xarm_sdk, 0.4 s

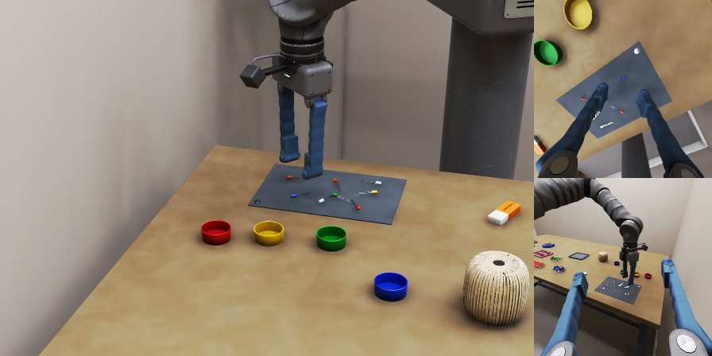R 383 -20 1138, 12 99 -7, 97 -11 20, 124. L 455 290 913, 0 0 -100, 27 -96 0, 50. Camera 791 1446 1487, -21 -87 -45, -97 24 -1
right.set_servo_cartesian([383.2, -19.7, 1138.3, 109.3, -77.8, 153.9])
right.set_gripper_position(850)
left.set_servo_cartesian([454.8, 289.9, 913.0, -179.8, 0.0, 15.9])
left.set_gripper_position(346)

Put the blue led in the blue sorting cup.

right.set_servo_cartesian([383.1, -19.6, 1138.3, 109.3, -77.8, 154.0])
left.set_servo_cartesian([470.6, 293.9, 888.1, -180.2, -0.2, 16.0])
left.set_gripper_position(92)
